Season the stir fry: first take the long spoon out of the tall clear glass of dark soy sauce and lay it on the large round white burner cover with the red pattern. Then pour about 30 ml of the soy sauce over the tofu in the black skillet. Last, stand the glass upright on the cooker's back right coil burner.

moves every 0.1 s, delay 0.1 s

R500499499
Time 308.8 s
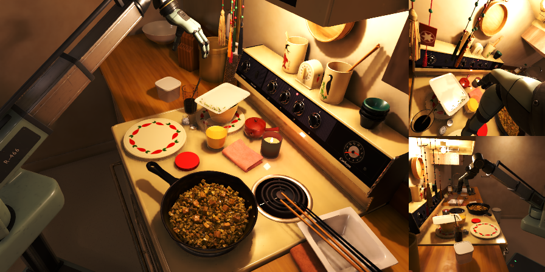C540 R486611498500600500594500466096t515488623i521606624m504606625r487607622e444571486

hold
Ri501500500r500489501
R501499498i502500500m501500500r500458494
Rm502500500r502436467
Rm502500500r503448447
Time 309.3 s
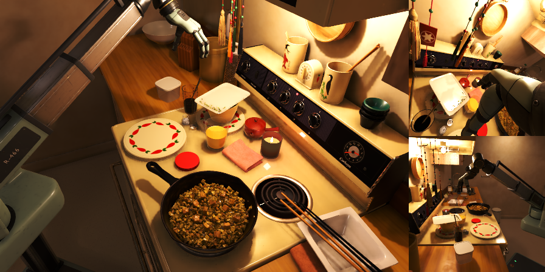C540 R486611498500600500594500466096t515488623i522605624m504606625r487591622e444572486

Ri501500500r502476456
Rr501496478
Rr500499493
Ri500498501r500500495
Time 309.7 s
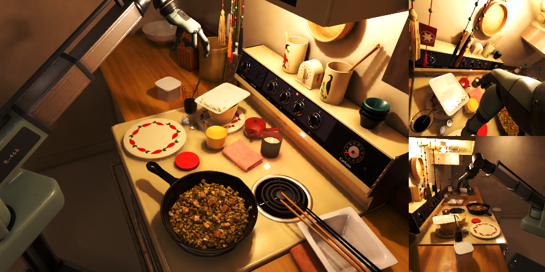C540 R486611498500600500594500466096t515488623i524605624m506606625r490540571e444572486

R500500498501500500500t500504501i500493501m500496500r500501496
R499501498503501499500t500507501i500490501m500493500
R497503496507503498500t500510501i500489500m500490500
R495506495510504496500t500510501i500490500m500489500
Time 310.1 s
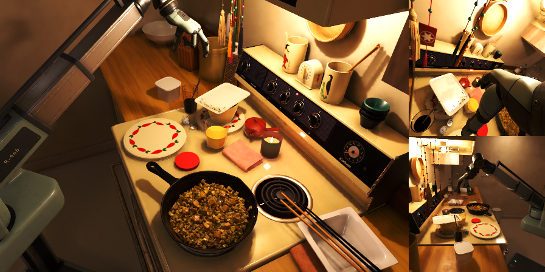C540 R486612498500600501594500466094t515491624i524598626m506603625r490540566e444572486

R493509493514506495500t500510500i500490500m500489500
R492512493516507494500t500511500i500489500m500489500
R491513492518507494500t500511500i500489500m500489500
R491513492519507494500t500511500i500489500m500489500
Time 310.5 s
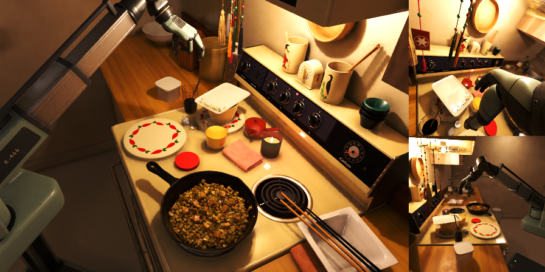C540 R484615497507598516591500459068t515504624i523585626m506589625r490540566e439576479

R490513492519508494500t500511500i500495500m500489500
R491513492519508494500t500509500i500496500m500495500
R490514492519508493500t500503500m500496500
R491514492519508493500t500498500i500499500m501500500
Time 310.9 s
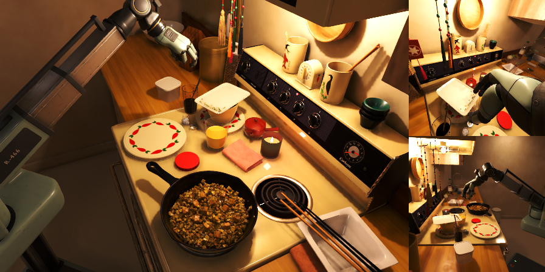C540 R480620495517591537587504451044t515517625i523576626m506576625r490540566e432585469

R490514492519508493500t500506499i500495499m500495499r500500499
R491514493518507494500t500501500i500499500m500499500r500500501
R490514493518507493500t500506499i500498499m500497499r500500499
R490514493519508493500t500499500i500502500m500501500r500500501
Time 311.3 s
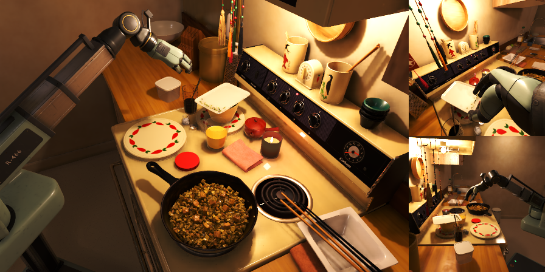C540 R477625494529578555583509444037t515520624i523572625m506573625r490540566e423595461

R490515493519508493500
R491515493519508494500
R491515494519507494500
R491515494519507494500
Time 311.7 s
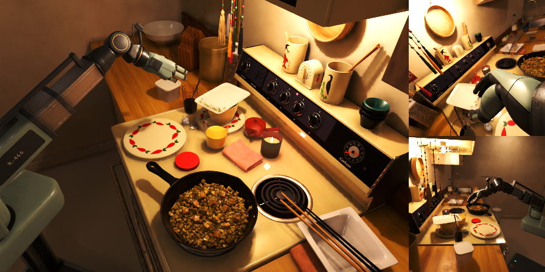C540 R474630492541560568578515439039t515520624i523574625m506574625r490540566e415606455

R493516497518508493500
R498517501518508494500
R505519509517507494500
R513521517517507494500
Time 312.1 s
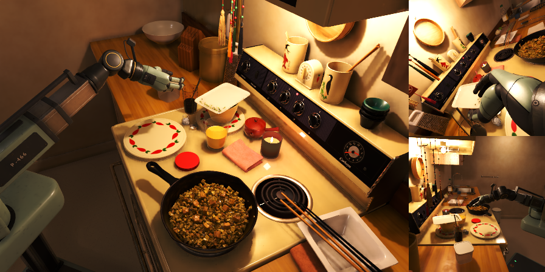C540 R472635492552540575574524437039t515520624i523574625m506574625r490540567e409618451

R518521522515506495500
R520520524513505496500
R517516520510504497500
R513511515508503497500
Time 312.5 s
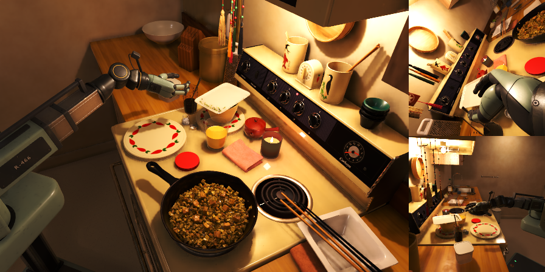C540 R478642500560521577571531436039t515520624i523574625m506574625r490540567e412630458

R507506508
hold
hold
hold
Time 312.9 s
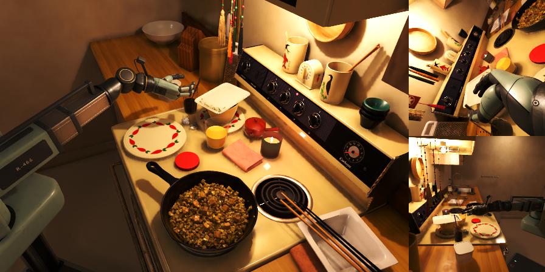C540 R481645504563514577570534437039t515520624i523574625m506574625r490540567e414635463

R501499499
hold
R502498498
R502498497
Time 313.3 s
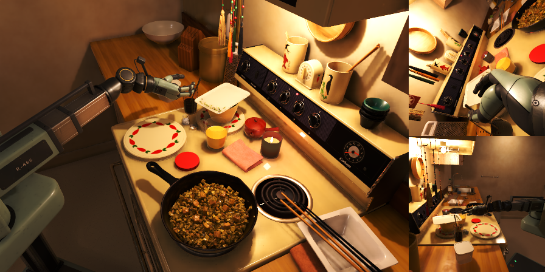C540 R481645504563514577570533437039t515520624i523574625m506574625r490540567e414635463

hold
hold
hold
R502501501501501500500t500502500i500499500m500499500
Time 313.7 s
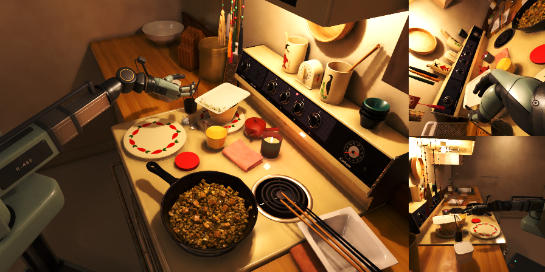C540 R482645504563514577570533437039t515520624i523574625m506574625r490540567e415635462

R505503504t500505500i500496500m500496500
R509507509501502500500
R513510512500502499500t500504500i500496500m500496500
R516511515501502499500t500503500i500496500m500496500
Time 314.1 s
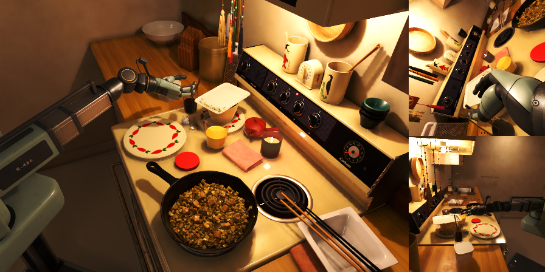C540 R483646505564514576569534436033t515523624i523571625m506571625r490540567e416636465

R517511516501502499500t500503500i500496500m500496500
R516509515t500503500i500496500m500496500
R513506513t500501500i500499500m500499500
R510503510t500503499i500499500m500499500r500500499
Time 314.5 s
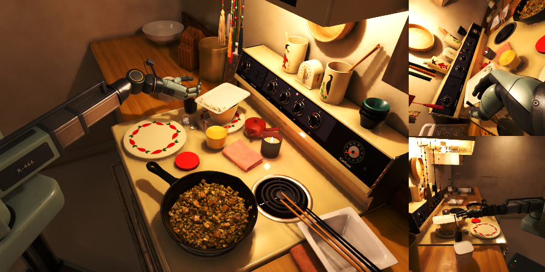C540 R489650511566512575568533435025t515527624i523566625m506567625r490540567e421640472

R507501506t499500500
R504499503i500501500m500501500
R502499501t500503500i500499500m500499500r500500499
Rt500500501r500500501
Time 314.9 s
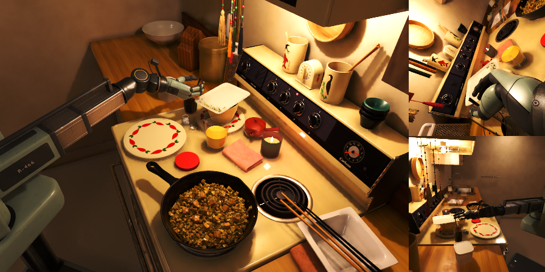C540 R492651515566512574568534435023t515528624i523565625m506566625r490540566e424641475

Rt500503500i500496500m500496500r500500501
R501499499t500504500i500496500m500496500
Rt500505500i500496500m500496500
Rt500504500i500496500m500496500
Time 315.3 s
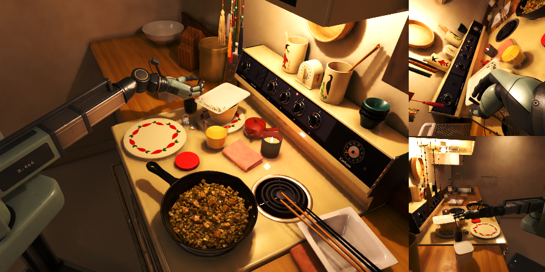C540 R492651515566512574568534435017t515530624i524563625m506563625r490540566e424641475

Rt500504500i500496500m500496500
Rt500504500i500496500m500496500
Rt500504500i500496500m500496500
Rt500504500i500496500m500496500
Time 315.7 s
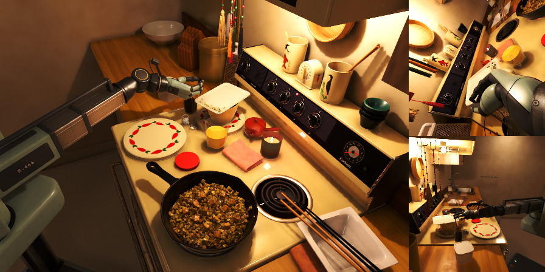C540 R492651515566512574568534435007t515536624i524558625m506558625r490540566e424641475

Rt500501500m500496500
Rt500500499i500501500m500498500
Rt500506498i499498499m500499499r500500499
Rt501511496i499496498m500498498r500500497
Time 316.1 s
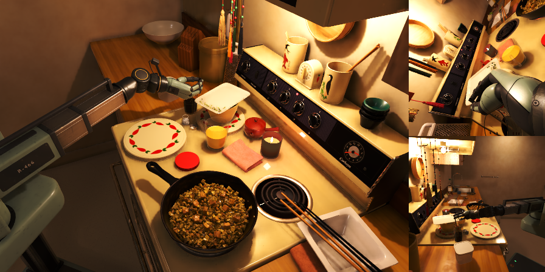C540 R492651515566512574568534435005t515536625i524556626m506555625r490540566e424641475

Rt501512496i499495498m500497498
R501497498t501510497m500496498r500500497
R501495498r500500497
R502489498
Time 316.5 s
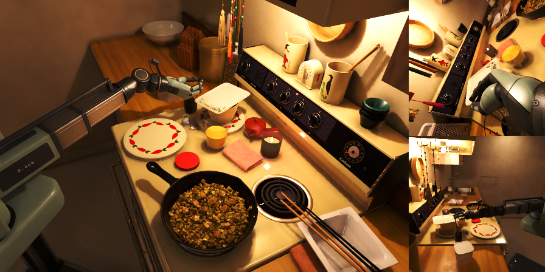C540 R492651515566512574568534435002t515538624i523556625m506556625r490540563e424641475

R503483497r500500497
R504474497
R505465496r500501497
R504457497
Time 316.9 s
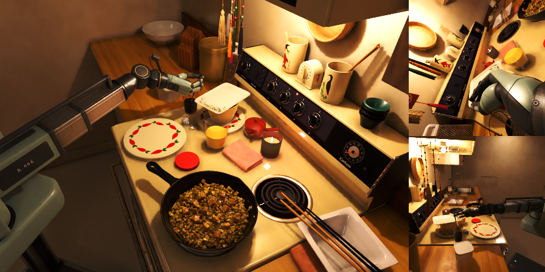C540 R493646514566512574568534435002t515538624i523556625m507556625r490540560e425636475

R503450497
R502449498r500501498
R502452498
R502461498
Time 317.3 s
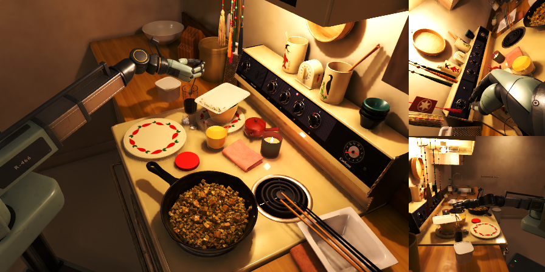C540 R494630514566512574568534435002t515538624i523556625m507556625r490542558e426622475

R501472498
R501482498
Rr500501499
hold
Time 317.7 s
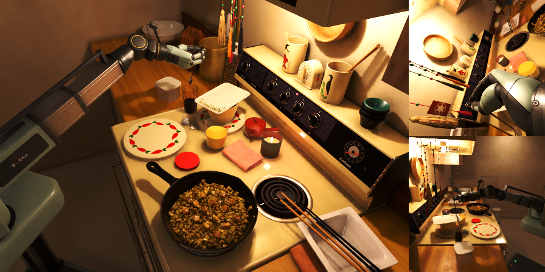C540 R494618514566512574568534435002t515538624i523556625m507556625r490542556e426612475

hold
hold
hold
hold
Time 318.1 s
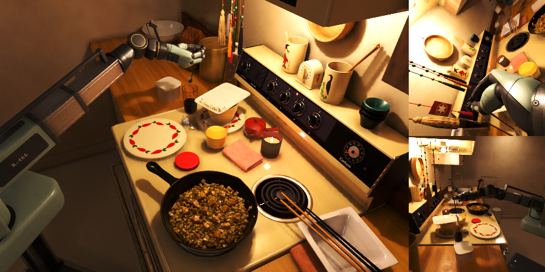C540 R494618514566512574568534435002t515538624i523556625m507556625r490543555e426612475

R500499498
hold
hold
R499500498498499500500
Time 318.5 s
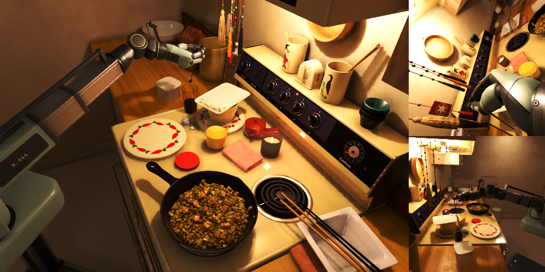C540 R494618514566512574568534435002t515538624i523556625m507556625r490543555e426612475

R497502496496498501500
R493506494492497503500
R490509491489496505500
R487512490485494506500
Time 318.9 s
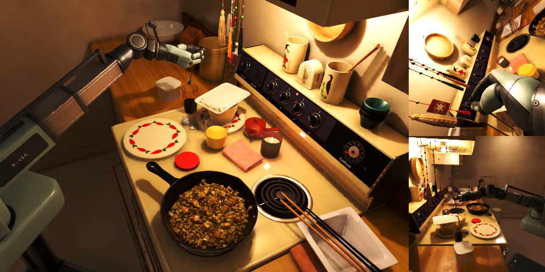C540 R493619513564517575569531434002t515538624i523556625m507556625r490543555e426612474

R486514488483492506500
R485515488482492507500
R484515488482492507500
R484515489481492508500
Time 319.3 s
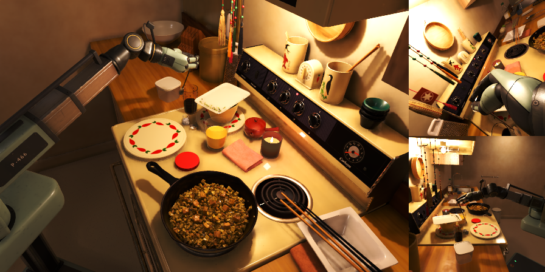C540 R487625509556536575572523435002t515538624i523556625m507556625r490543555e423610469

R484515489481492507500
R485516489481492507500
R485517489482492507500
R485520489481492508500m499495498
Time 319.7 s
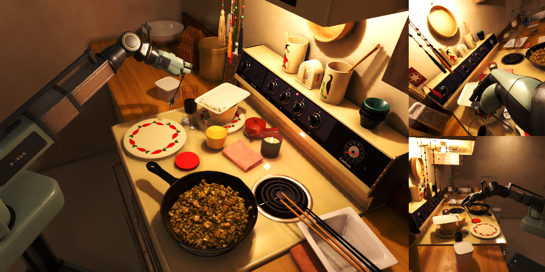C540 R481632506544558568577515438002t515538624i523556625m507556625r490543555e421609467

R485523489481492508500
R485526489481492507500
R485529489482492507500
R484530490482492507500
